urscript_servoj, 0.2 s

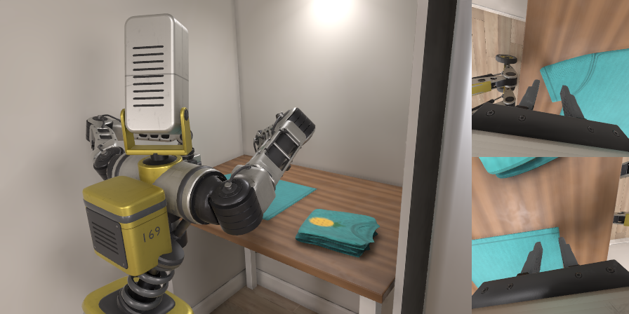R joints 111 -5 -126 65 -52 68 -38, 495 35 880, 0 0 -100, -100 -6 0, 33. L joints 117 68 -125 106 97 -79 -56, 412 353 875, 0 1 -100, 100 0 0, 42. Torso joints 339. Base. Camera -463 -694 1424, 70 64 -31, 66 -75 -6
servoj([1.9328, -0.0882, -2.2056, 1.1373, -0.9122, 1.1842, -0.6637]) # right
rq_move(179) # right
servoj([2.0458, 1.1918, -2.1822, 1.8479, 1.6888, -1.3720, -0.9770]) # left
rq_move(158) # left
set_torso([0.339])
set_base([0.000, 0.000, 0.0000])

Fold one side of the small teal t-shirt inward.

servoj([1.9109, -0.0943, -2.2217, 1.1324, -0.9184, 1.1610, -0.6035]) # right
servoj([2.0271, 1.1945, -2.1879, 1.8519, 1.6738, -1.3504, -0.9731]) # left
set_torso([0.340])
